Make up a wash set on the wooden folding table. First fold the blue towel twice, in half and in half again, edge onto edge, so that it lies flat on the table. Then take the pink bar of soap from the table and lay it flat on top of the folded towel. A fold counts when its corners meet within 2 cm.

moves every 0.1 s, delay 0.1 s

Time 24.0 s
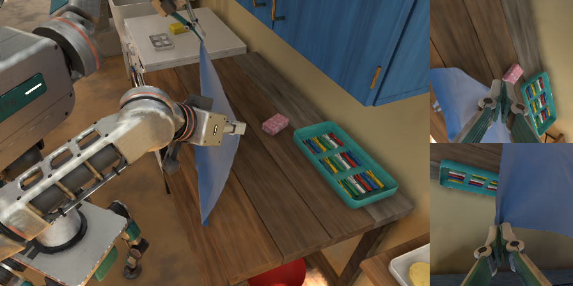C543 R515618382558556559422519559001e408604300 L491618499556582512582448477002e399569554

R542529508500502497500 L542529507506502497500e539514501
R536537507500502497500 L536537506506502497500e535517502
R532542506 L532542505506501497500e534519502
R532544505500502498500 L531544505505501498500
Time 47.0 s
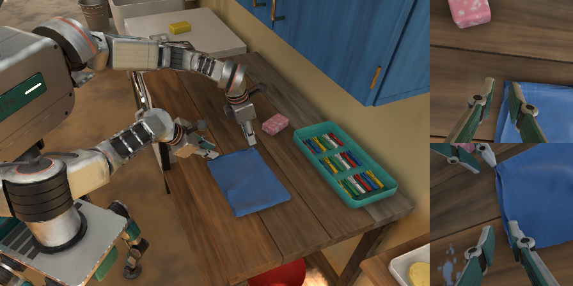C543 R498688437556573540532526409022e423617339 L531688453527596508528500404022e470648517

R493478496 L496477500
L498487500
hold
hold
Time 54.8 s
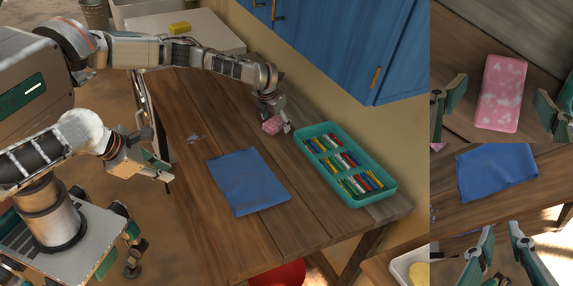C543 R469659387551580533532518407022e397588293 L558695482530591528568500426094e472643516

L500500500500500500463
hold
hold
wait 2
L497486495
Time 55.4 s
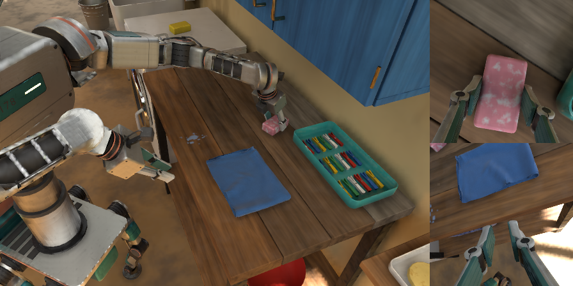C543 R469659387551580533532518407022e397588293 L558695482530591528568500426055e472643516

L494472489
L489460477499502500500
L483458467500505500500
L477467455500508500500
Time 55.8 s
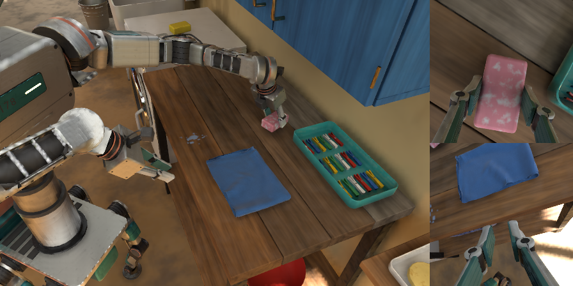C543 R469659387551580533532518407022e397588293 L556688479530591527567500426055e473640515

L473479447500510500500
R500500500 L470489441500510501500
L469495439500511501500
L469497439500511500500
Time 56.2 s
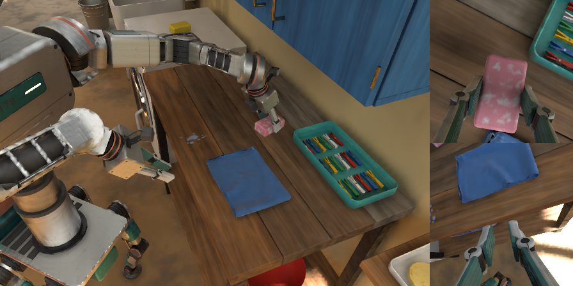C543 R469659387551580533532518407022e397588293 L547679460533591524558500419055e475637512

L469499439500511500500
L469498440500511500500
L469500439500511501500e508502467
L469503440500511501500e507504465
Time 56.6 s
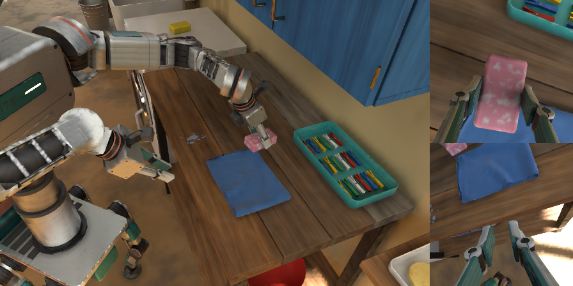C543 R469659387551580533532518407022e397588293 L537679440536591520548500412055e478637503

L470508442500511500500e505508465
L475517452500508500500
L481526464
L488530478499502500500
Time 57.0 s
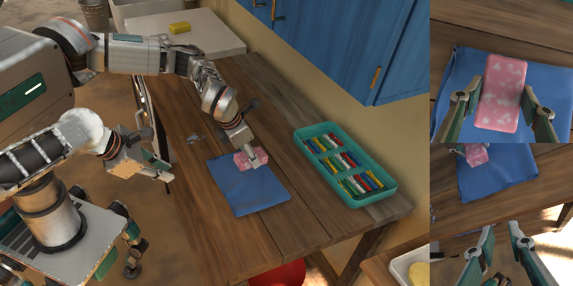C543 R469659387551580533532518407022e397588293 L528682422538591516538501407055e480639492

L493529487
L496523493
L497517495
L499510497
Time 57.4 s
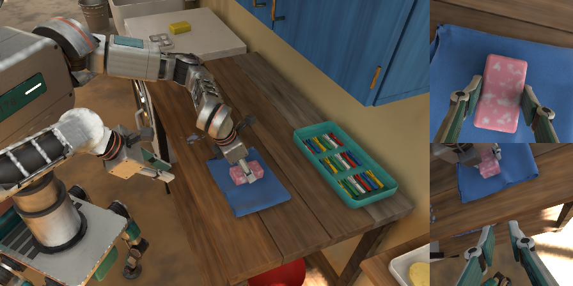C543 R469659387551580533532518407022e397588293 L525692417538591515537500407055e479644488

L499505498
hold
hold
L500500500
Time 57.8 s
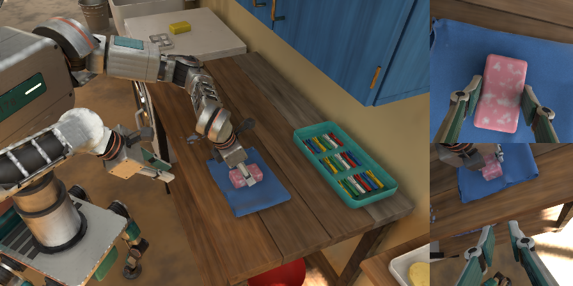C543 R469659387551580533532518407022e397588293 L525693417538591515537500407055e478646488

hold
L500500500500500500527
hold
L500499500
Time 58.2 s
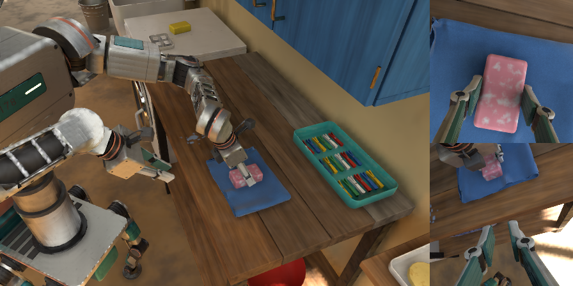C543 R469659387551580533532518407022e397588293 L525694417538591515537500407055e478646488

hold
hold
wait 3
L499495500
L497484499
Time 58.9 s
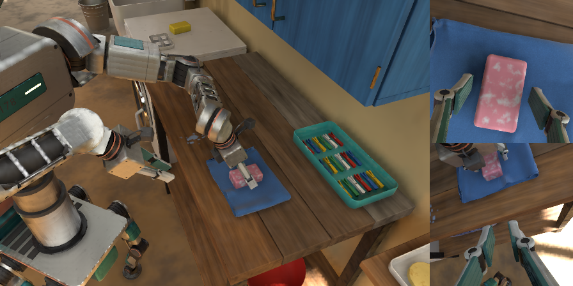C543 R469659387551580533532518407022e397588293 L525693417538591515537500407082e478646488

L494471500
L489460502
L482457510
L473460520e504455525
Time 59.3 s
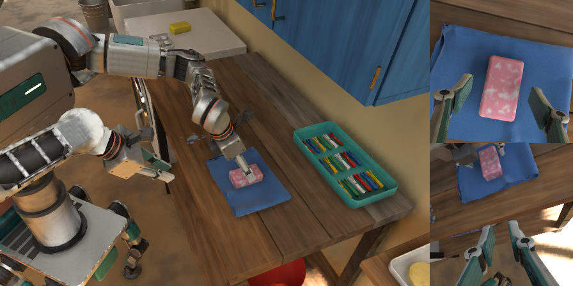C543 R469659387551580533532518407022e397588293 L523684417538591515537499407082e480641488

L466466530e501449535
L461471537e496450542
L459474540e492452542
L459476540e489459541
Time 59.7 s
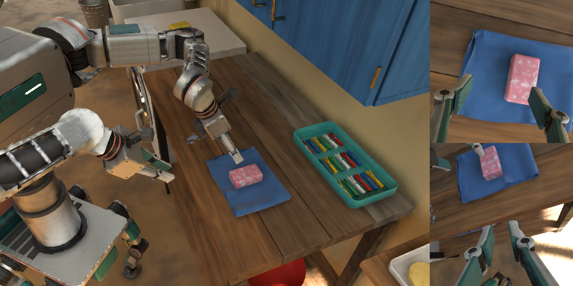C543 R469659387551580533532518407022e397589293 L512673426539591514536499407082e480626498

L461479538e487462538
L465482534e486466533
L474486525e488472525
L484492515e493485512
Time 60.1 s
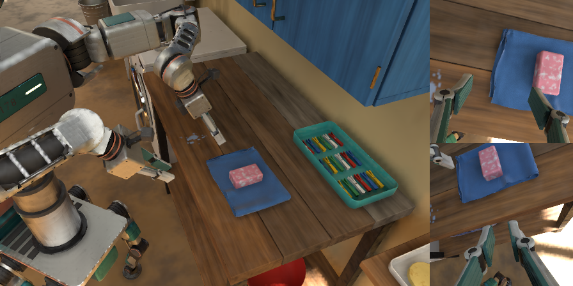C543 R469659387551580533532518407022e397588293 L501666437539591514536499407082e476613512

Le497493505
hold
hold
L500499500
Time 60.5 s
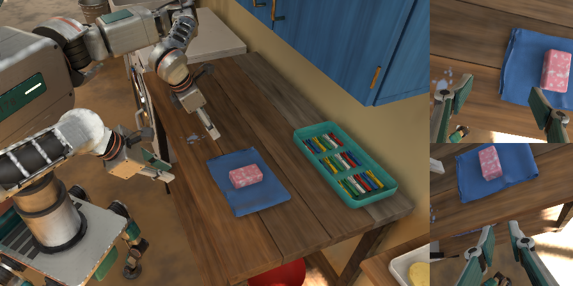C543 R469659387551580533532518407022e397588293 L497664441538591515537500407082e474610515

hold
hold
hold
L500499500
hold
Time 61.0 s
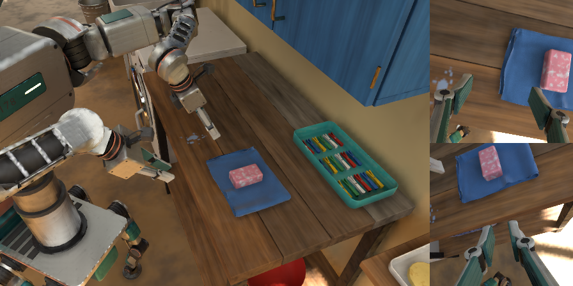C543 R469659387551580533532518407022e397588293 L497664441538591515537500407082e474609515

hold
hold
hold
hold
